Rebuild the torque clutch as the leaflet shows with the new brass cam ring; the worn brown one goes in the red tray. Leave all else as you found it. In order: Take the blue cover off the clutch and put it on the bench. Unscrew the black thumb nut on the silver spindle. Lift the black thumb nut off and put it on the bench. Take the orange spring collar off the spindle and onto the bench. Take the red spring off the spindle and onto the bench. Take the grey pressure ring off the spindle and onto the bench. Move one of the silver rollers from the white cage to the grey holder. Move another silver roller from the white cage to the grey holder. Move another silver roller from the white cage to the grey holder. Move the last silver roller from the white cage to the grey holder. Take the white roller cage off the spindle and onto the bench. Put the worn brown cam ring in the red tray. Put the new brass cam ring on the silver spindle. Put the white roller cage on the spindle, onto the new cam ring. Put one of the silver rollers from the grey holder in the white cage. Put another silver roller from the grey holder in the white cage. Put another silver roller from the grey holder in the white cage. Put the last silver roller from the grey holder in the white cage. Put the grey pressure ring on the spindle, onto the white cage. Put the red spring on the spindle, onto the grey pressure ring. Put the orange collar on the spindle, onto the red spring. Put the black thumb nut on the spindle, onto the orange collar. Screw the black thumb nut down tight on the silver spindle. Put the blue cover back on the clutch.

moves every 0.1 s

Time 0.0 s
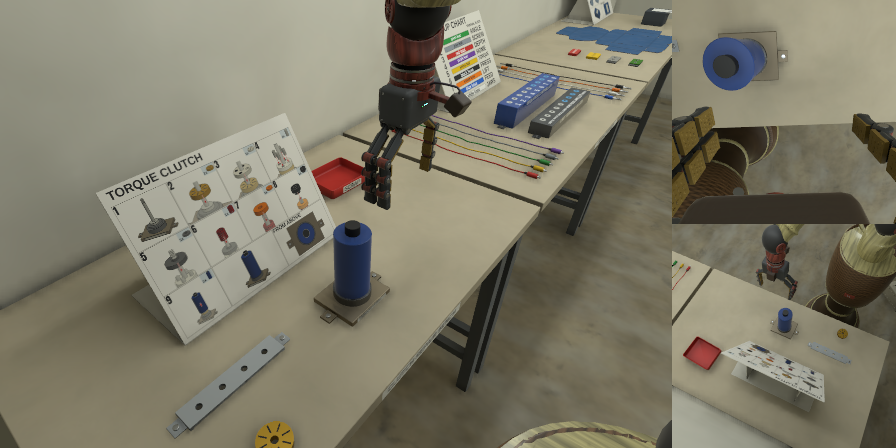C537 R525595408500600500565500576132e545467324

R500498498
B502497500
B509491500
B518482500
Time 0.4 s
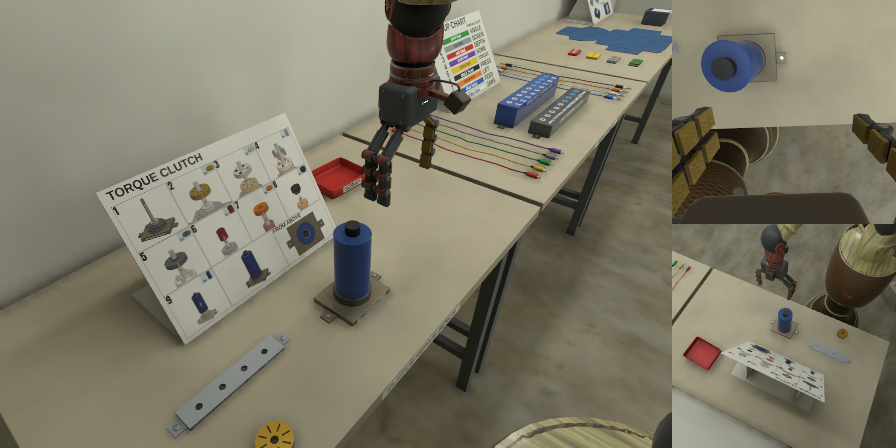C537 R524594410500600500565500576132e545467326

B526474500
B532468500
B535464500
B537462499
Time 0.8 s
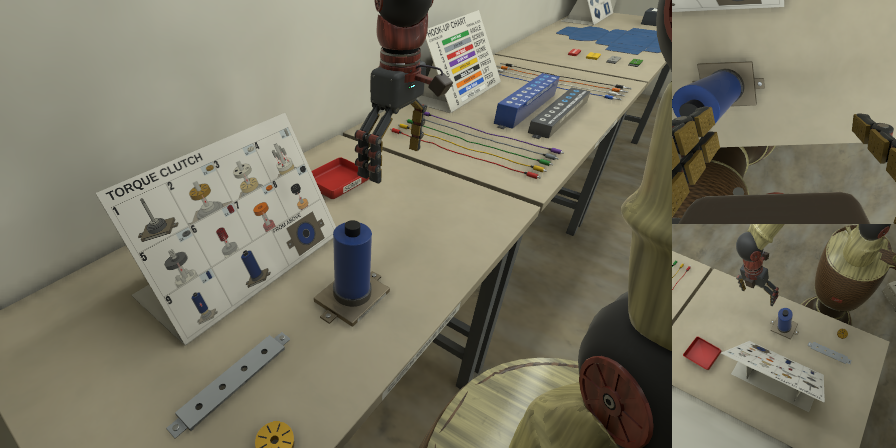C537 R523595431500600500565500576132e543467344

B536462499
B533466500
B528472500
B521479500
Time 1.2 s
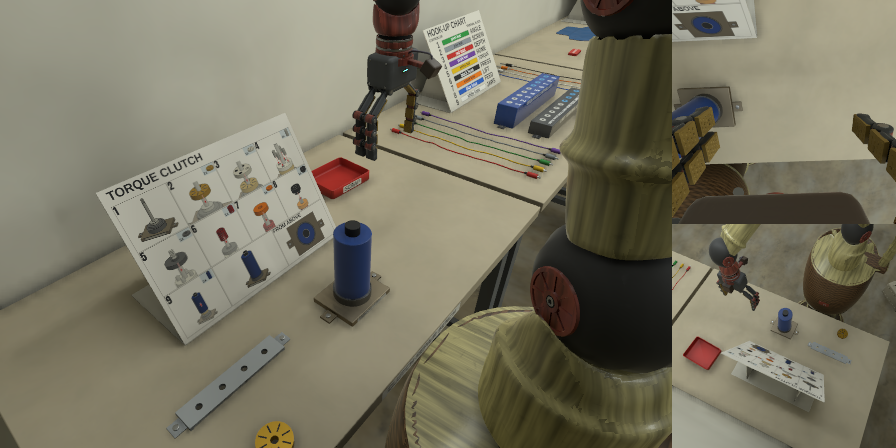C537 R522595449500600499565500576132e542466363

B511488500
hold
hold
hold
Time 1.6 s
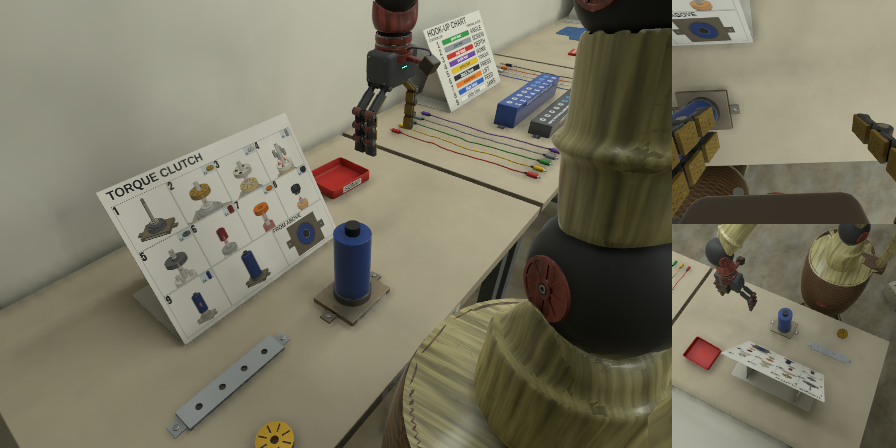C537 R522595450500600500565500576132e542466367

hold
R500501503
hold
hold
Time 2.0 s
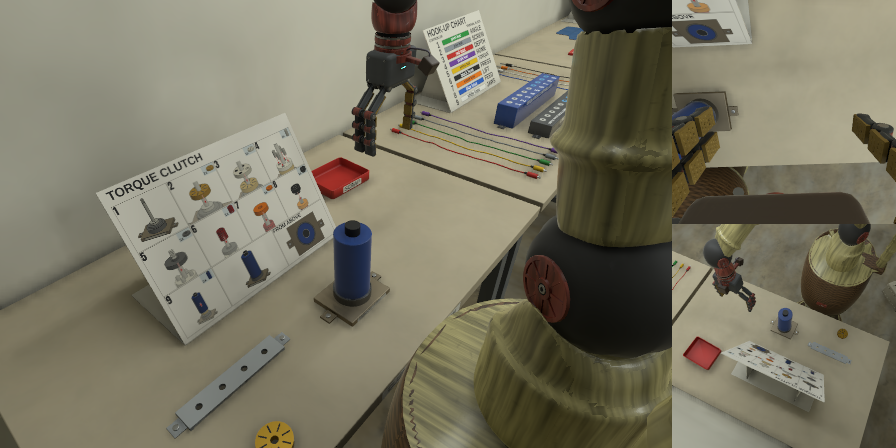C537 R522595452500600499565500576132e542467368

hold
hold
hold
R498499494500500500468
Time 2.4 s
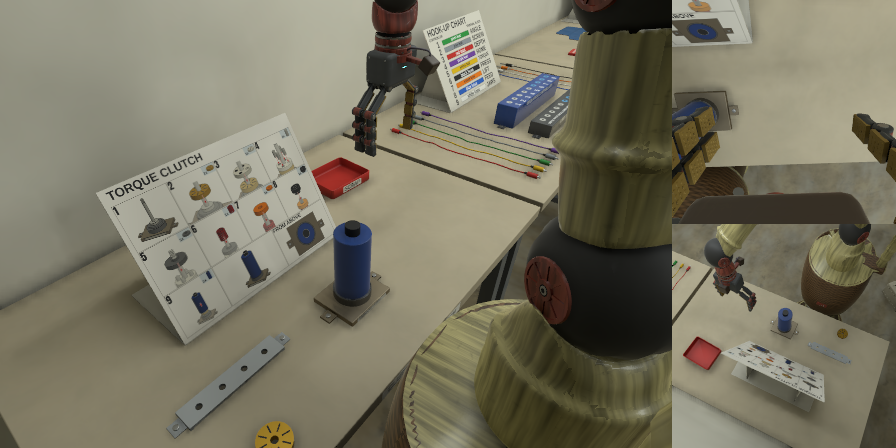C537 R522595451500600500565500576132e542467368

R496500487
R492500475
R488501465
R485503456
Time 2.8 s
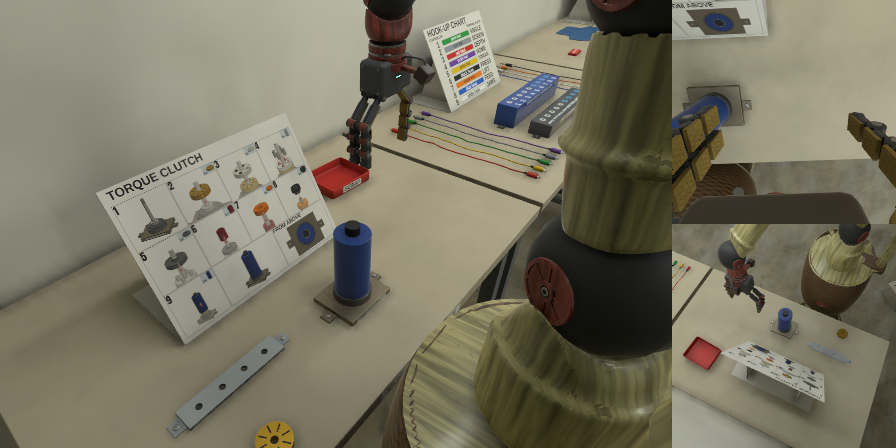C537 R518596440500600500565500576122e541464361

R483504453
R482503452
R483503451
R483503452
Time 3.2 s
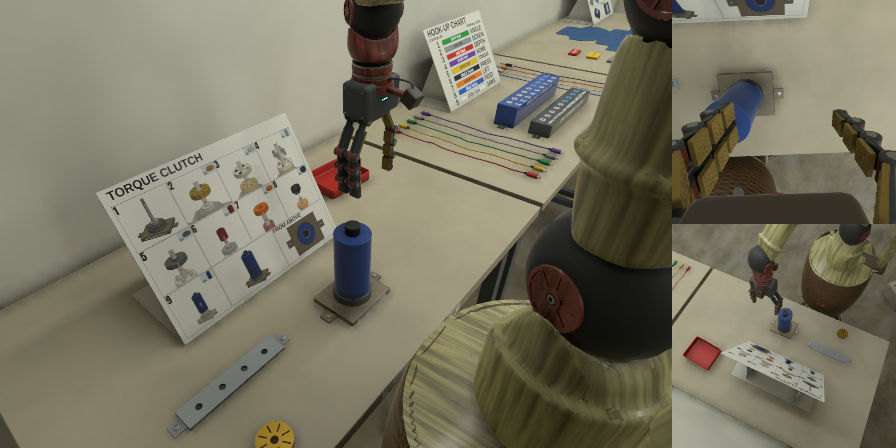C537 R511599420501600500565499576100e541460349

R483504452
R484504455
R486503461
R490501472
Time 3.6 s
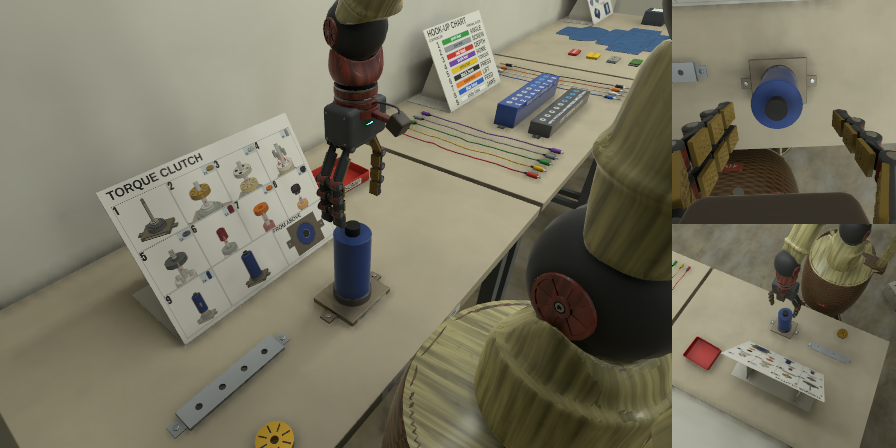C537 R504601403501600501565499576100e541458339

R495501482
R498500492
hold
R501498500
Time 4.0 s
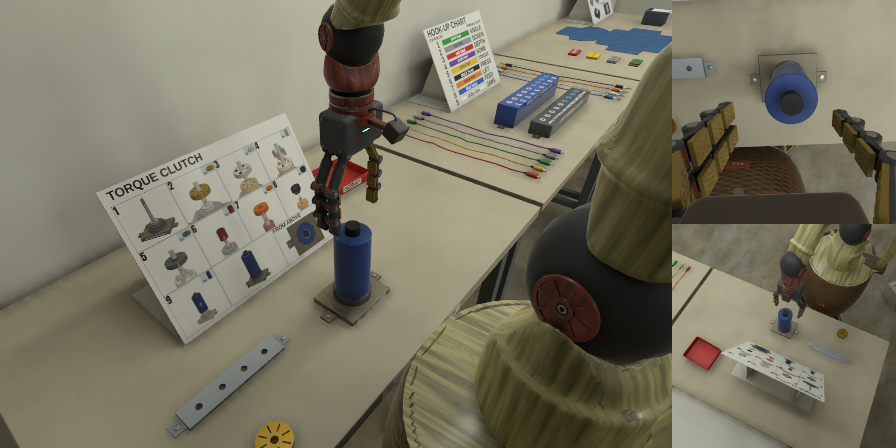C537 R503601399500600500565500576100e541457337

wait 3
R501498499
hold
R501498499
R501498499
hold
hold
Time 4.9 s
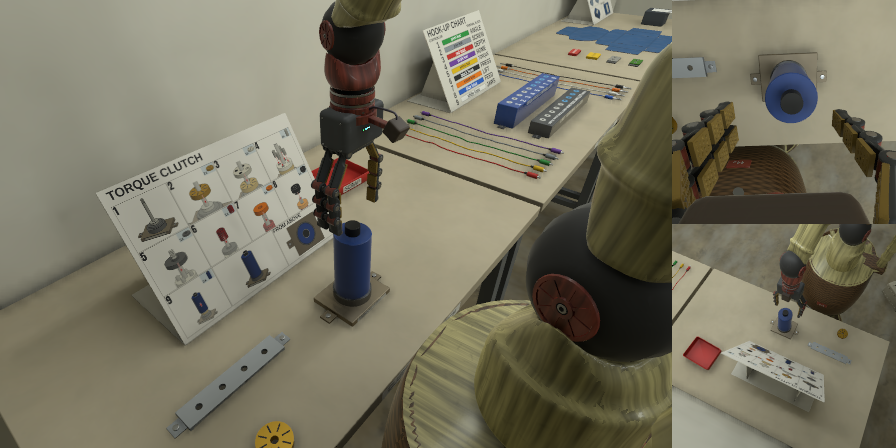C537 R503601399500600500565500576100e541457337

R502502503501500500487
R502506506
R502510506
R502512505500501501500
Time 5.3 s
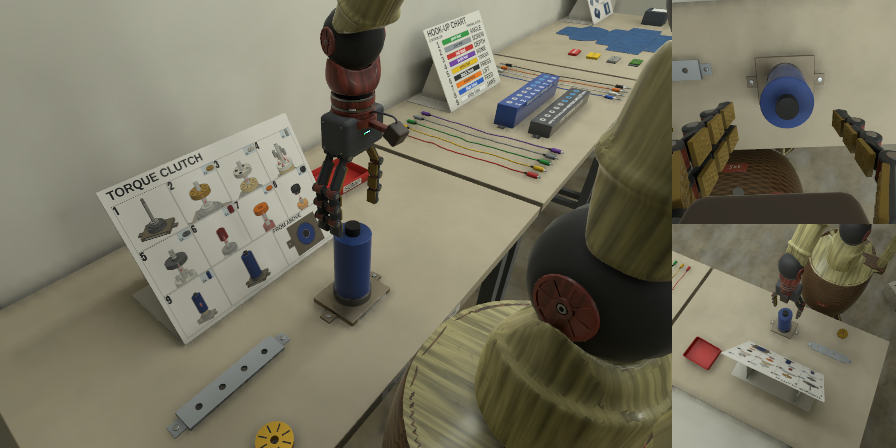C537 R503603401500600500565500576100e540458339

R502518502
R501523500
R501525499
R501522500501500500487
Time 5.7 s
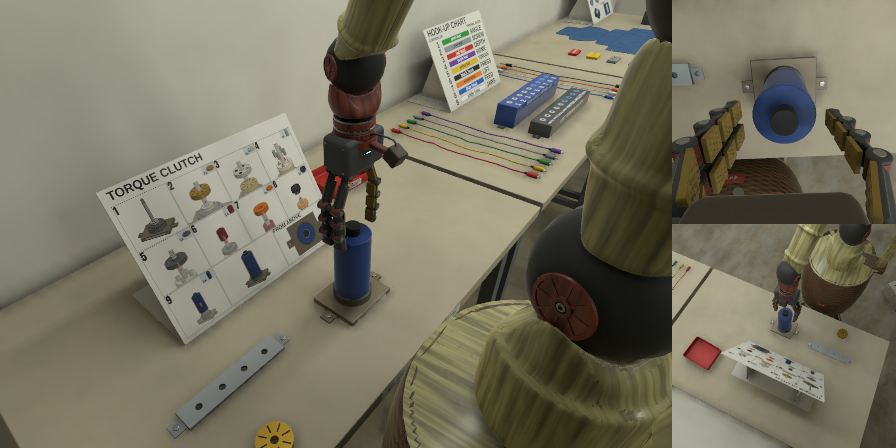C537 R504613402500600500566500575087e536462346

R501514499
R501507499
R501502499
hold
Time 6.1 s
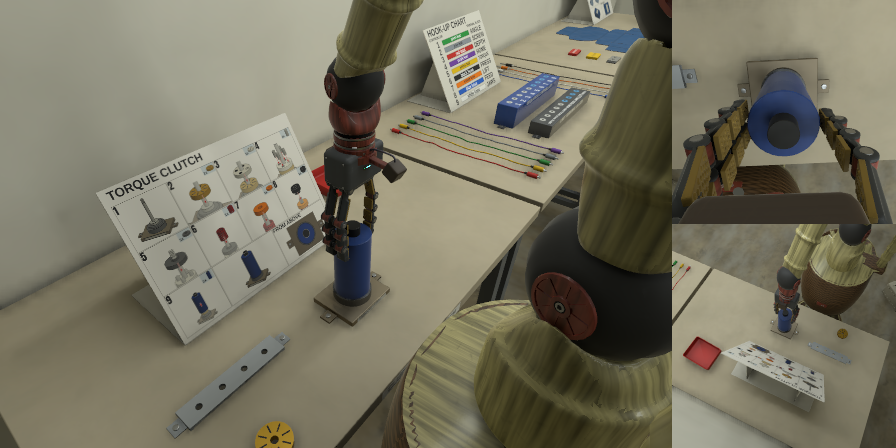C537 R504618402500600501566500575074e535463349

hold
R500498499500500500485
hold
hold
hold
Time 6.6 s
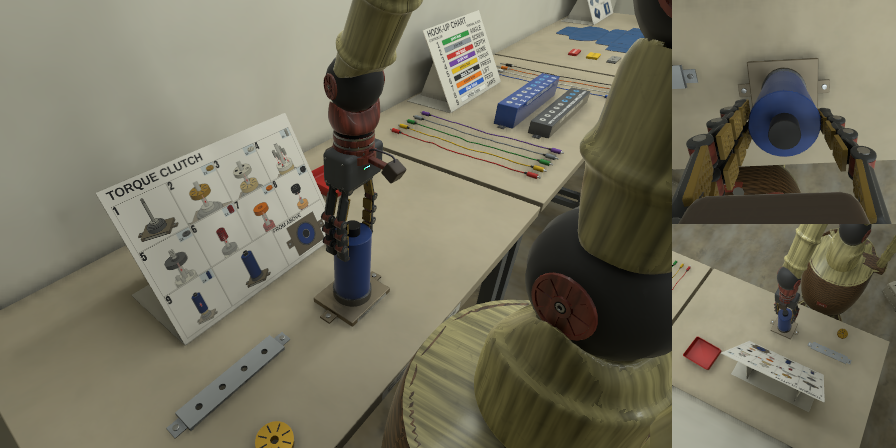C537 R504617402500600501566500575069e535463349

hold
hold
hold
hold
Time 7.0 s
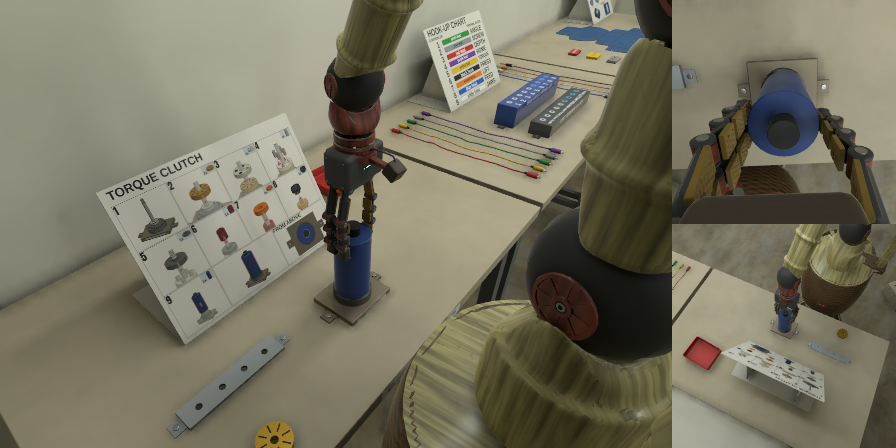C537 R504617402500600501566500575067e535463349

hold
hold
R500492499
R500482499
R501467499
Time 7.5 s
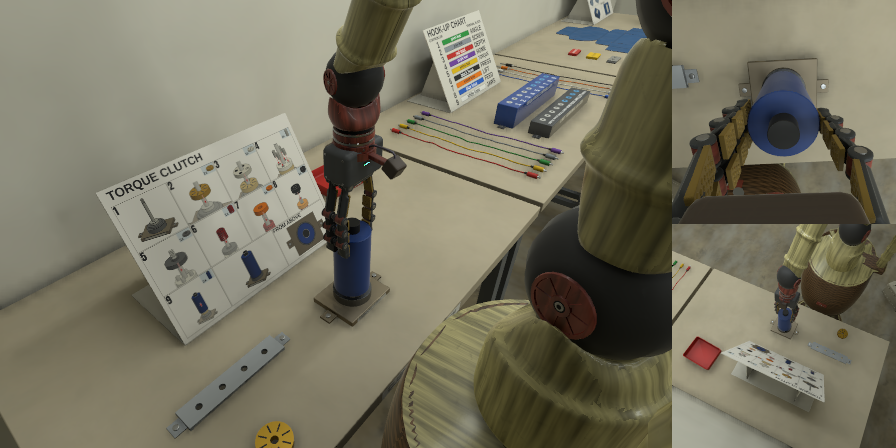C537 R504615402500600501566500575067e536462347

R501457499
R501452499
R500451500
R500451500
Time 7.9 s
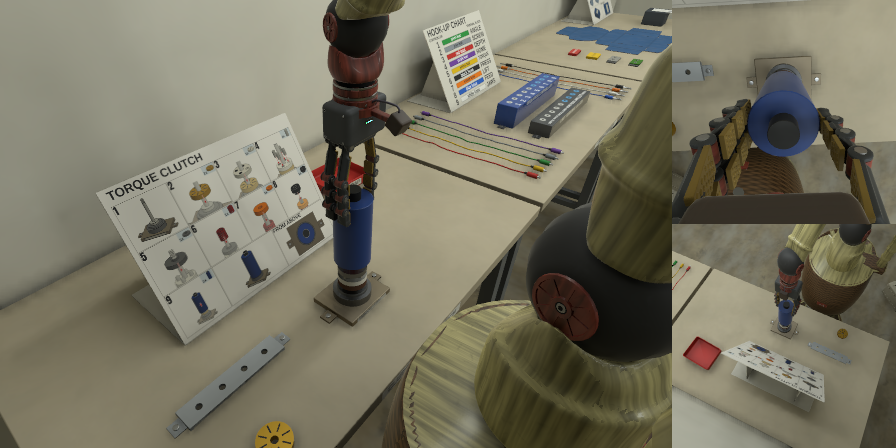C537 R504596402500600501566499575067e543456335

R500453500
R502461501
R506472503
R516488510
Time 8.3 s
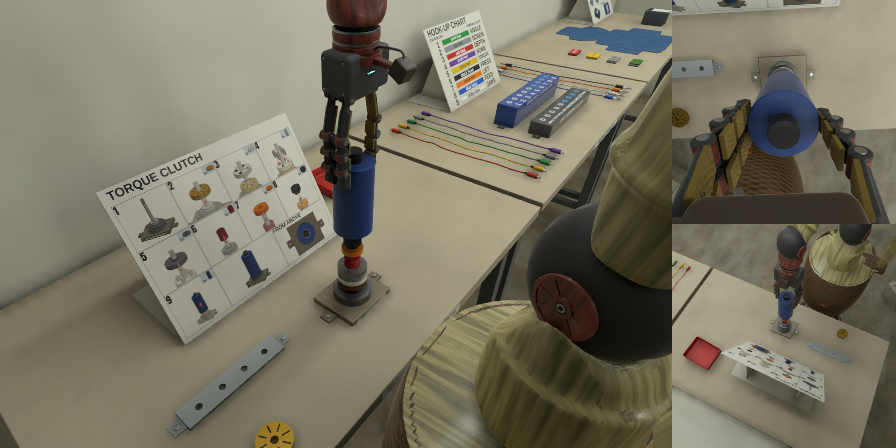C537 R505580402500600501566500575067e548453326

R527502517
R538513523
R545517527
R547520529
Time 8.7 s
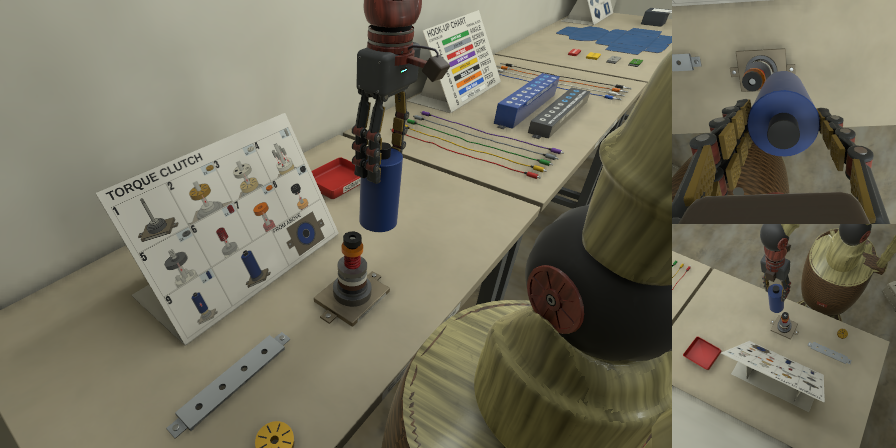C537 R518585411499600500566501575067e548454332

R547521529
R546523528
R546524527
R545525526
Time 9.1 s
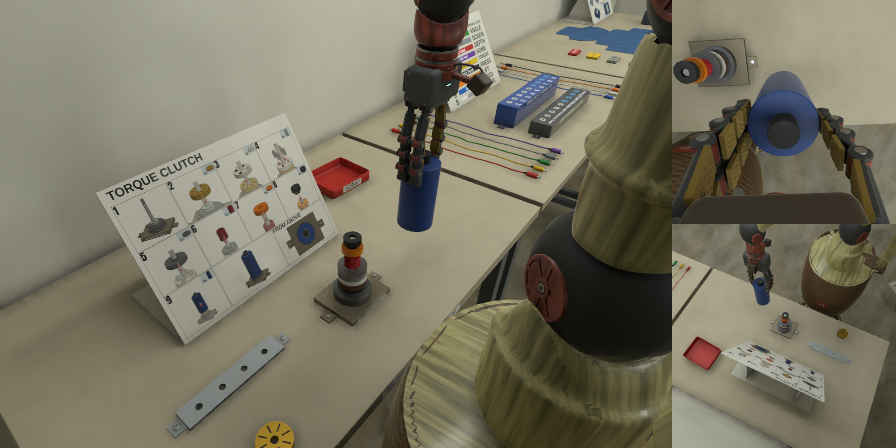C537 R537595424499600500566501575067e550458345

R544527526
R542530525
R540533524
R534537520
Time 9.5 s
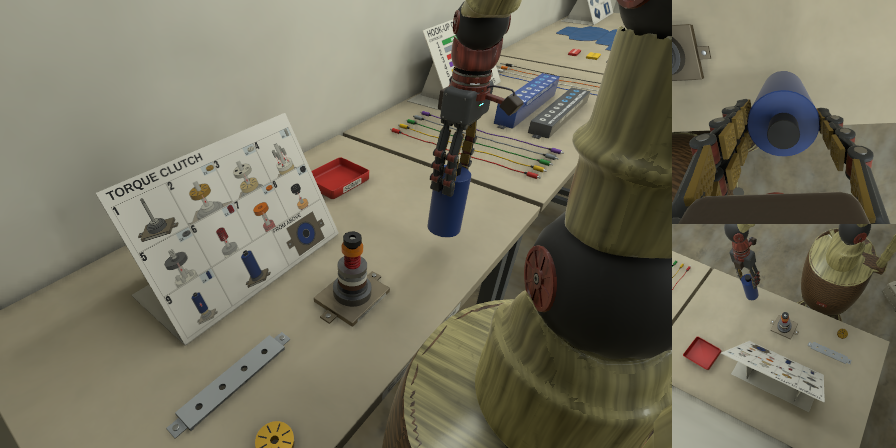C537 R555608435499600499566501575067e555465361

R526540515
R515534508
R506525502501499499507
R501514499
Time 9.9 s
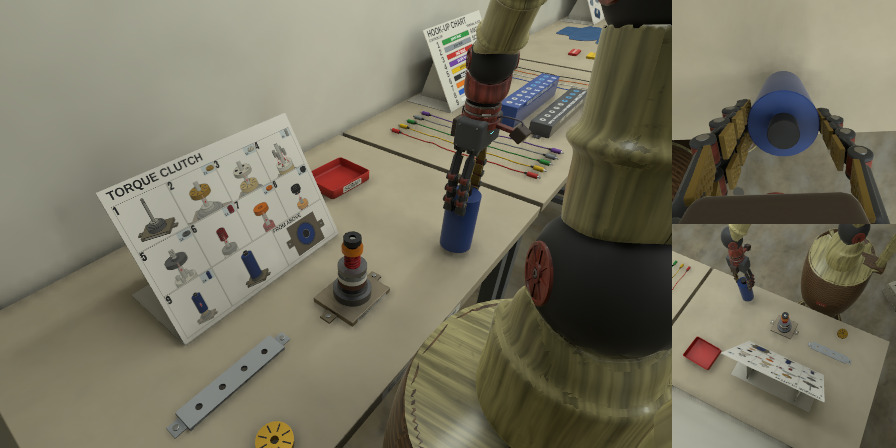C537 R563623440499600500566501576067e559473373

R500507498501500500514
R500502499501500500510
R500500498500500500500
R500499499
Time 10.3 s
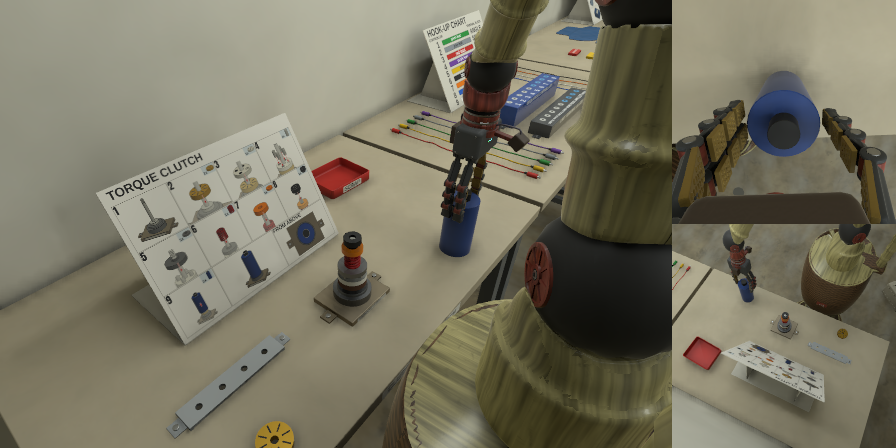C537 R562625439500600500565500576081e559474374

hold
hold
hold
hold
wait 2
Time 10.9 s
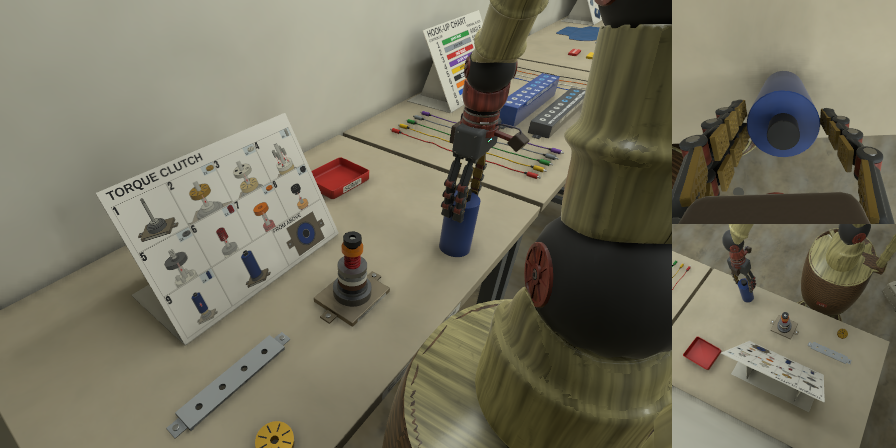C537 R562625440500600500565500576077e559474375

R499498498
hold
hold
hold
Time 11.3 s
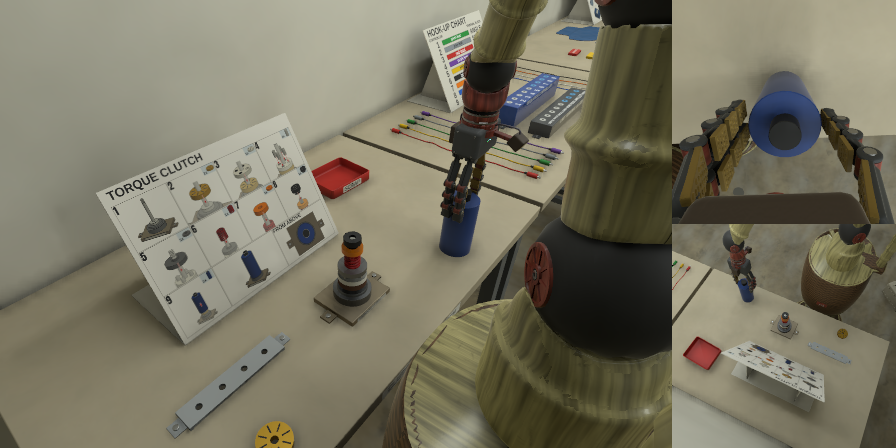C537 R562625439500600500565500576077e559474374

R501491499
R501483499
R500470499
R499461498500501500475
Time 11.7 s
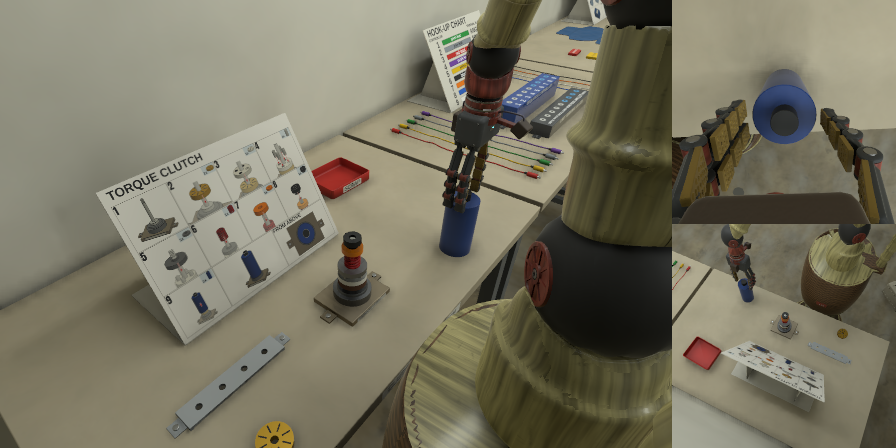C537 R562617439500600501565500576078e558471370

R499459498500503500500
R498464497500507500500
R493468495500513500500
R487471491499519500500
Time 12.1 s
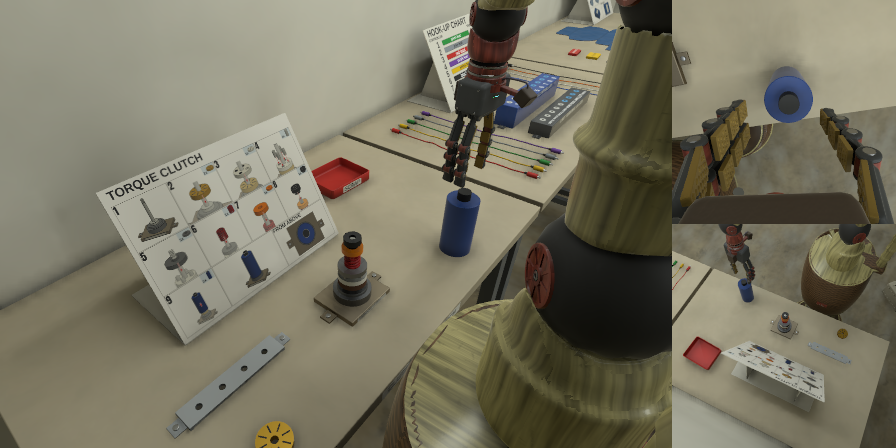C537 R560602438500600501576499565074e557464361

R482473488499526500500
R479476486500531500500
R477480483500534501500
R476482483500536501500
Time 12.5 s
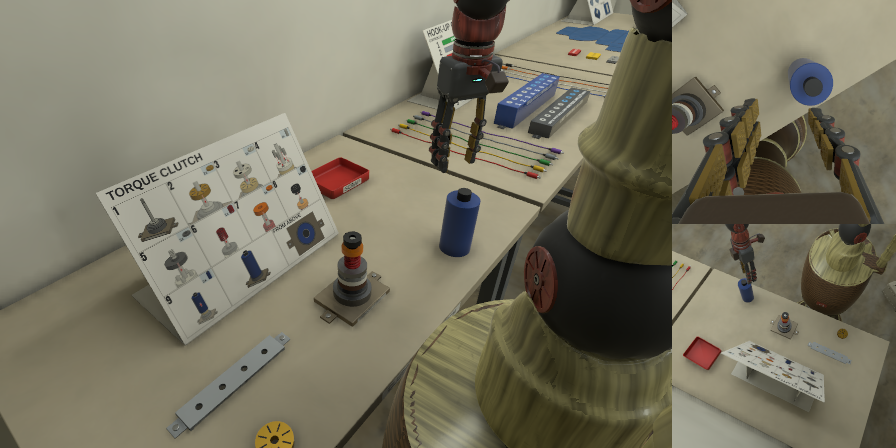C537 R551593432500600501597499525052e554459351

R475484483499537501500
R474485483499538501500
R473487483499538501500
R473488482500538501500
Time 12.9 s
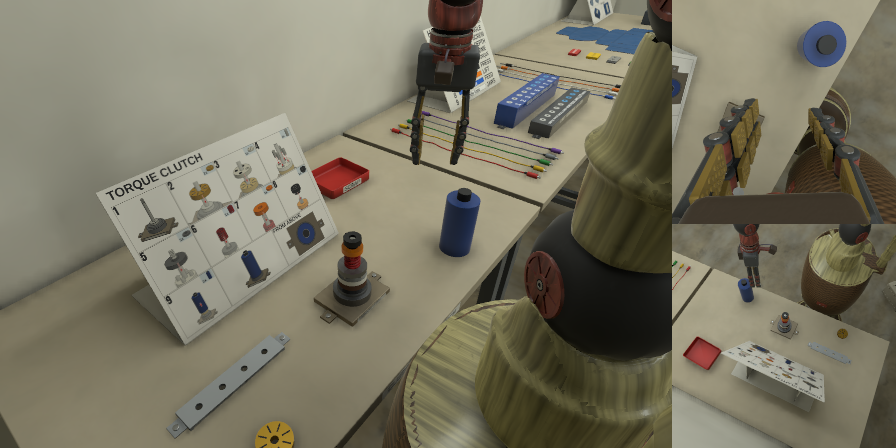C537 R540588425501600500595500470052e551457343

R473490481500537501500
R473491481500537501500
R473493481499537501500
R472495481499538501500
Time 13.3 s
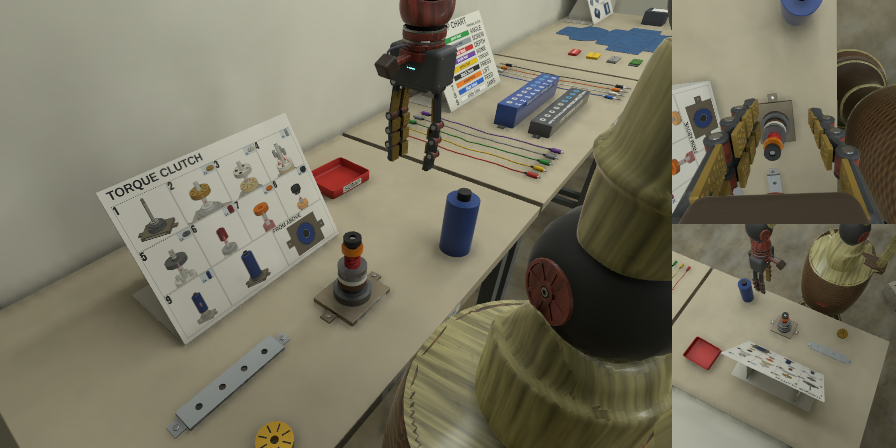C537 R528585418501600501566500425052e549455336

R472498481499538501500
R472499481500537501500
R473502481500537501500
R474505481499538501500
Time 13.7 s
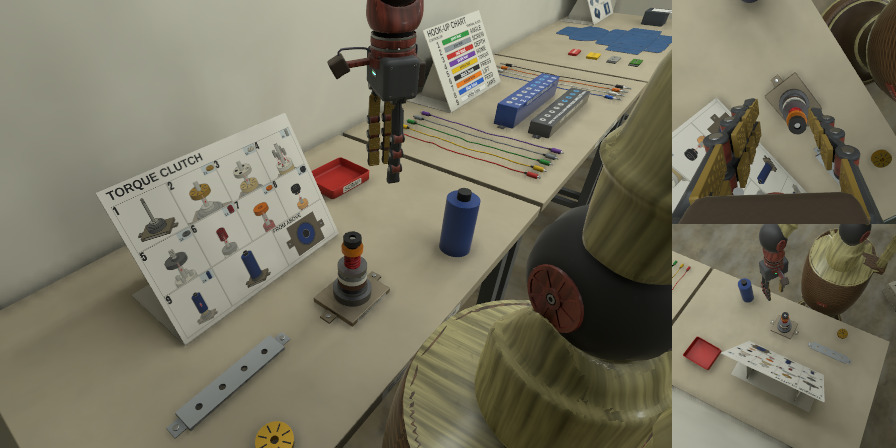C537 R517586410501600500517500401052e548455332

R475510483499538501500
R476514485500537501500
R479520486500537501500
R483524488500536501500
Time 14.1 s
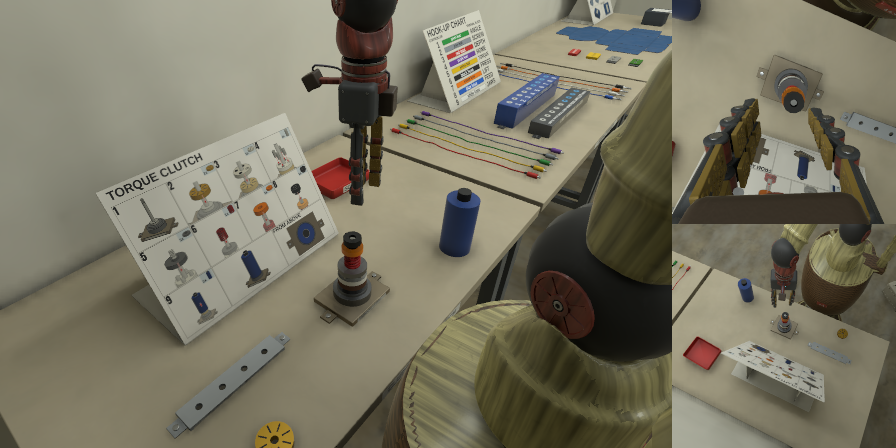C537 R507593404501600500463500407052e544456334

R489528491500531501500
R493529494500525501500
R497531496500519501500
R499531498500513501500
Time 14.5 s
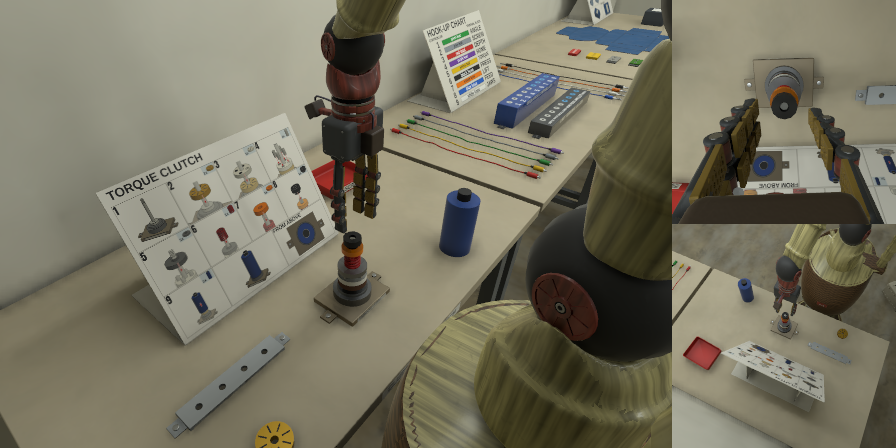C537 R504607402501600499434500425052e539459341

R500528498500507501500
R501521499501503500487
R501513499501501500500
R501507499501500501472
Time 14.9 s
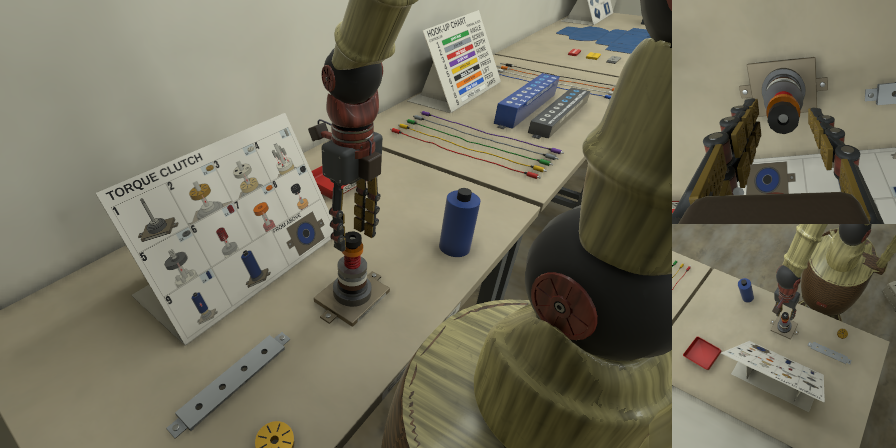C537 R503615402500600500431500428052e536463347

R501502499
R501500499500500500500
hold
hold
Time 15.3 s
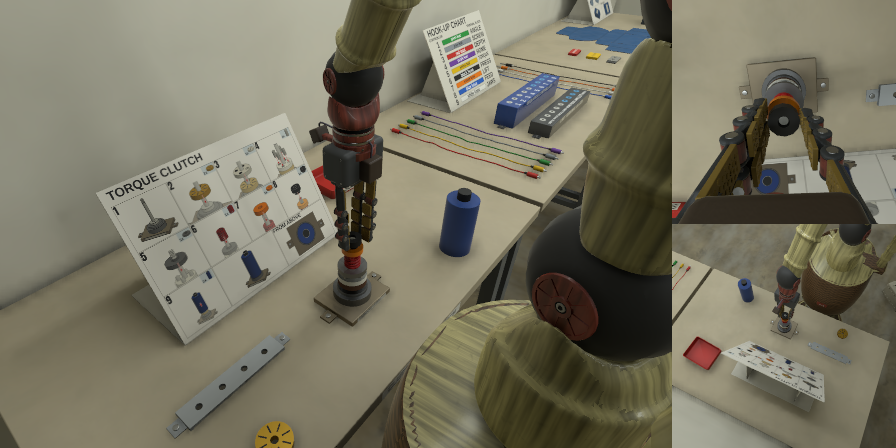C537 R504616402500600500431500428033e535463348

hold
hold
hold
R500498499500500500490
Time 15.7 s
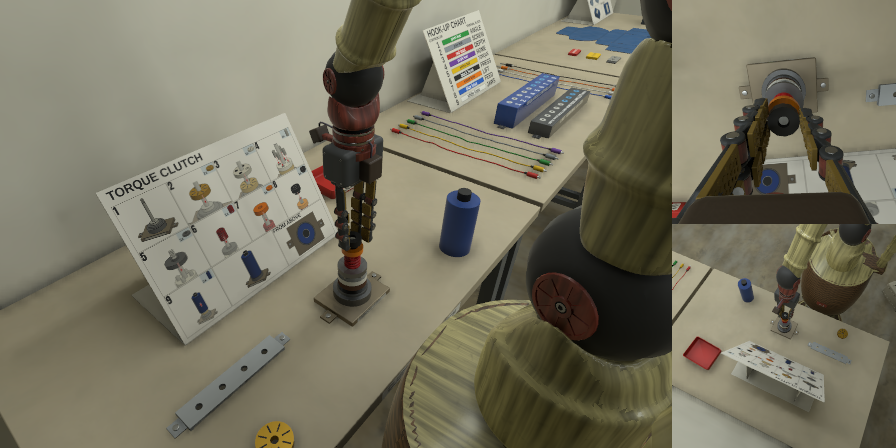C537 R504616402500600500431500428032e535463348

hold
hold
hold
hold
hold
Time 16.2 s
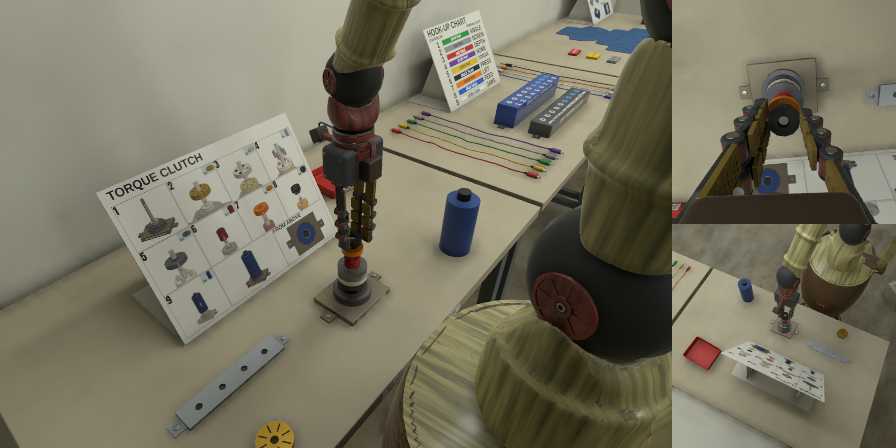C537 R504616402500600500431500428032e535463348

R500498500500488500500
R500498500500475500500
R501498499500461500500
R501498499500450501500
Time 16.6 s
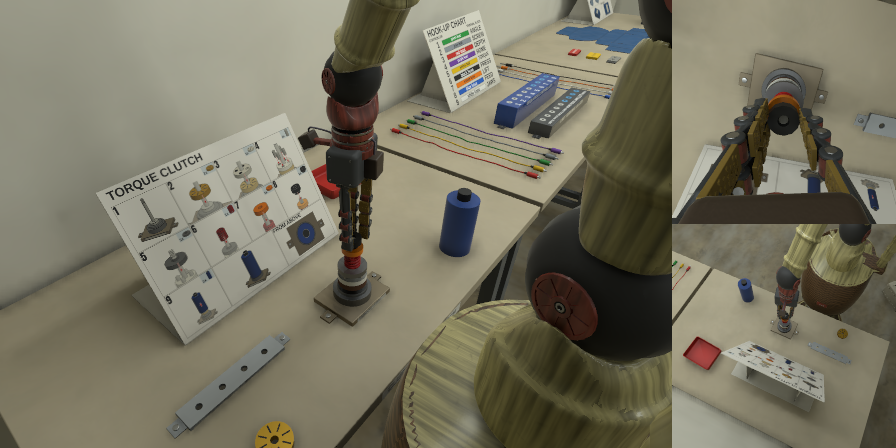C537 R504616402501600500466500406032e535463348

R501498499500444501500
R501498499500443500500
R500498499500444500500
R500498499500444500500
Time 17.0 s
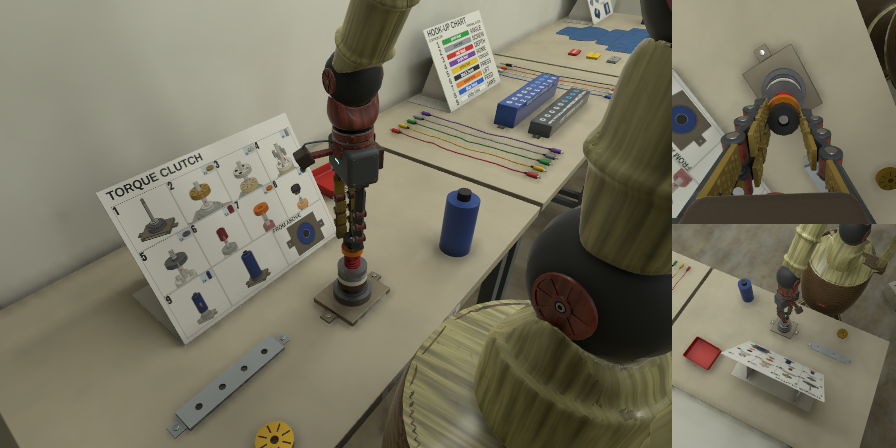C537 R504616402501600500546500411032e535463348

R500498499500444500500
R500498499500444500500
R500498498500444500500
R500498498500444500500
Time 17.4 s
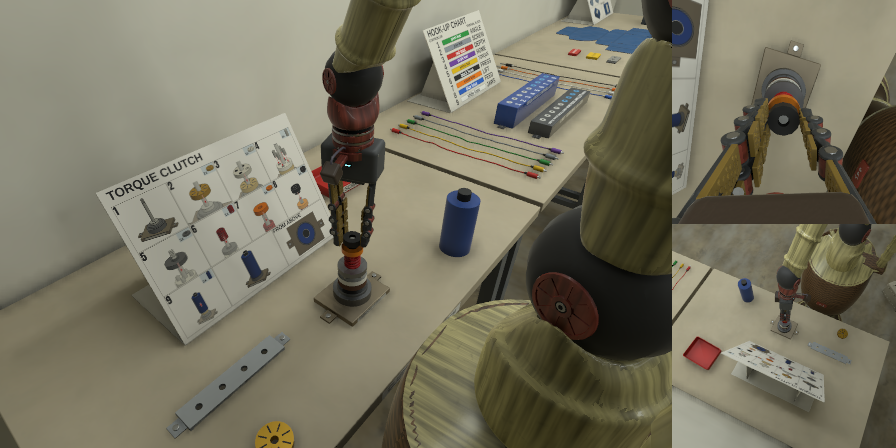C537 R504616402500600500596500473032e535463348

R500498498500444500500
R500498498500444500500
R500498498500444500500
R501498498500444500500
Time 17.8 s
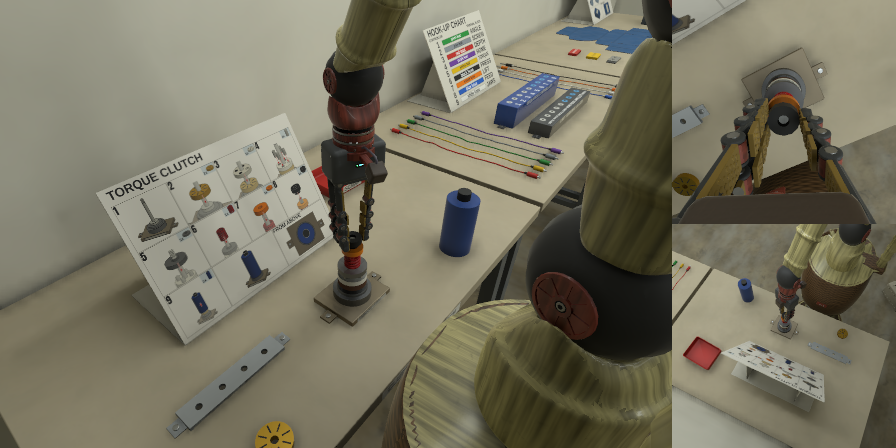C537 R504616402500600500586500552032e535463347

R501498498500444500500
R501498498500444500500
R501498498500443500500
R501498498500443500500
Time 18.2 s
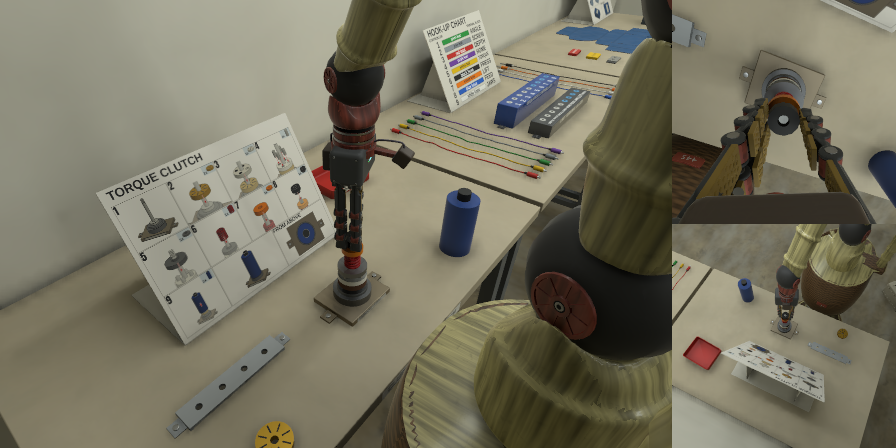C537 R503616402499600500520500598032e536463347

R501498498500444500500
R501498498500444500500
R501498498500444500500
R501498498501444500500e497500503
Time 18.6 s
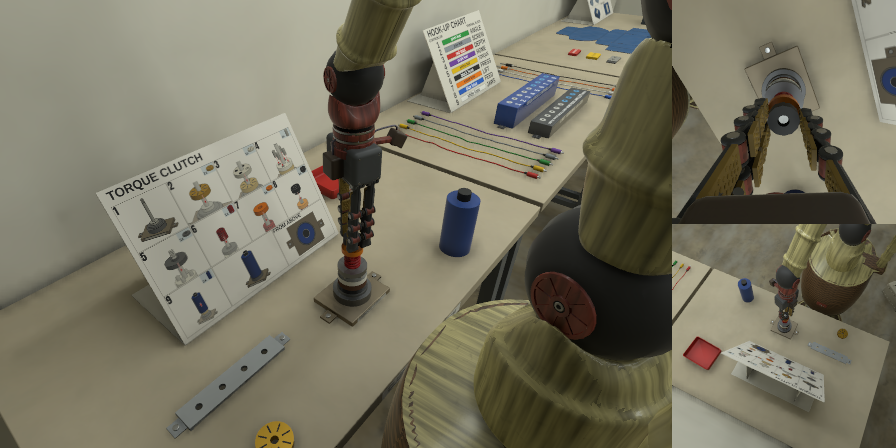C537 R503616402499600500442500582032e536463348

R501498498501444500500
R501498498500444500500
R501498498500444500500
R501498498501446500508
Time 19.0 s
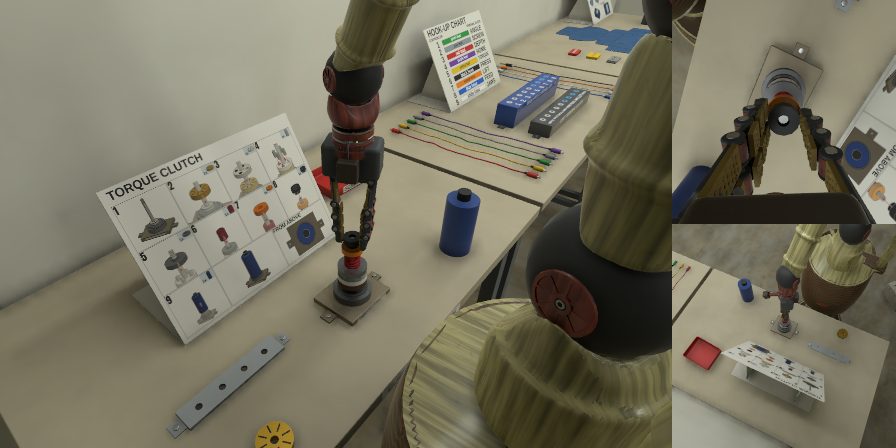C537 R503616402500600500401500514032e535463348

R501498498500455500500
R501498499500467500515
R501498499500481500510
R501498499500494500500
